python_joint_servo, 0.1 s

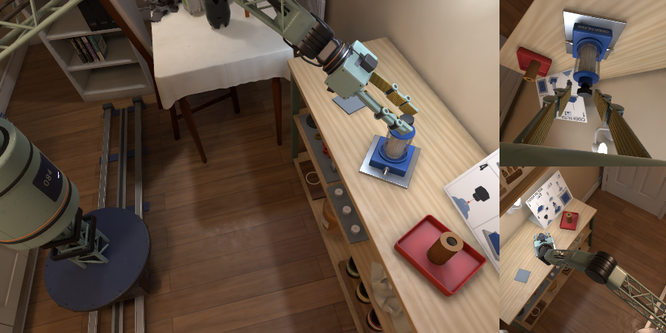R joints 0 64 72 84 -32 -57, 1208 -179 204, 64 -52 -57, 64 77 0, 62. Torso joints 166. Camera 729 -717 887, 4 59 -81, 97 -21 -11
arm.servo_j([0.002, 1.112, 1.256, 1.458, -0.555, -0.998])
arm.gripper.move(0.062)
torso.move(0.166)

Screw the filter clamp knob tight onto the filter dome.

arm.servo_j([0.000, 1.113, 1.256, 1.453, -0.557, -0.994])
arm.gripper.move(0.070)
